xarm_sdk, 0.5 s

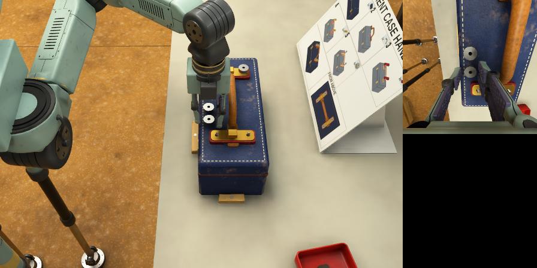R 576 67 956, 0 0 -100, 100 -9 0, 33. Base. Camera 521 -524 1639, 4 62 -78, 100 -8 -1
arm.set_servo_cartesian([576.3, 66.9, 955.8, -179.9, -0.2, 84.8])
arm.set_gripper_position(237)
base.move(0.0, 0.0, 0.0)

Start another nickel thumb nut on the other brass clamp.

arm.set_servo_cartesian([576.3, 66.9, 955.8, -180.0, -0.2, 84.8])
arm.set_gripper_position(116)
